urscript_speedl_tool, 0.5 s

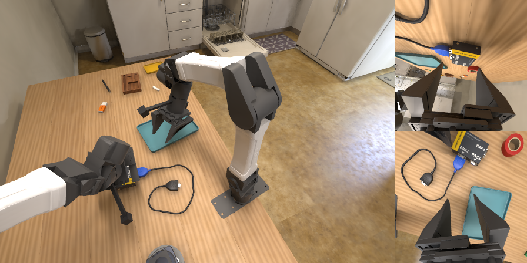R -122 514 416, -30 92 -24, -80 -11 59, 54. L -238 575 289, -15 76 63, -96 3 -26, 75. Camera 641, 0 76 64, 100 0 0

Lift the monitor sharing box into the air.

speedl(in_tool([0.067, 0.011, 0.036, 0.07, 0.09, 0.28]), a=5) # right
rq_move(71) # right
speedl(in_tool([-0.001, -0.001, 0.000, 0.00, -0.01, 0.00]), a=5) # left
rq_move(0) # left
